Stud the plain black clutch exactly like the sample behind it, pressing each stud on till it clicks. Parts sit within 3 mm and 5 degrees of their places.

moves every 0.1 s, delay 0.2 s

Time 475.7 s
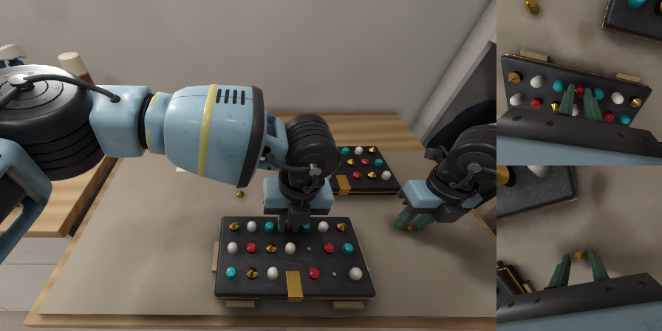C546 R593615309500600500600500501034e641556250 L524606305500600500600500500018e448537296 E500546

hold
hold
R500500500500500500466 L500501500500500500510
L500501500500500500507
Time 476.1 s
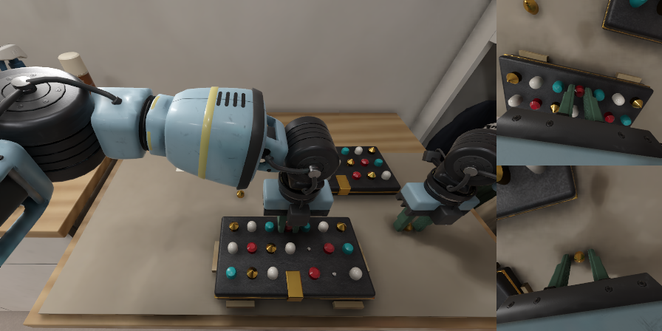C546 R593617309500600500600500501034e641556250 L524607305500600500600500500018e448537297 E500546

hold
hold
hold
hold
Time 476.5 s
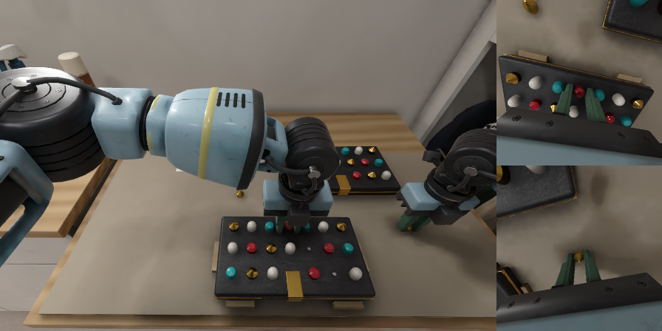C546 R593617309500600500600500501018e641556250 L524607305500600500600500500025e448537296 E500546

R499490500 L500495500
R499473500e501489501 L500487501
R491463495 L500486502
R477463487 L499492501
R467473481 L499498500500500500475
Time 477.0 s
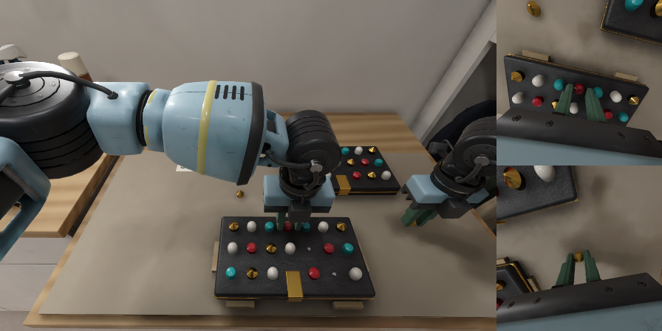C546 R592609309500600500600500500018e641554250 L524603305500600500600500500025e448536296 E500546

R462487479 L500500500
R464496480 L501503500
R473499485 L500505500
R483500491 L500504500
